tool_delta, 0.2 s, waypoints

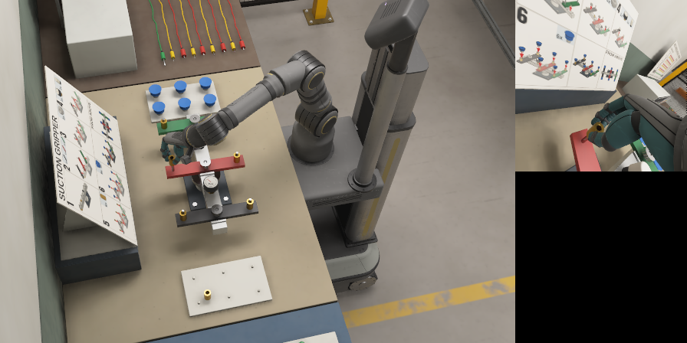R -163 1512 1079, -12 99 -11, -76 -2 65, 10, tips 13 28 104, 21 49 105, 6 52 105. Base. Camera 2491, 4 82 57, 100 -5 0

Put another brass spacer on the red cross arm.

R500500502500500500490t503513496i498494498m500493497
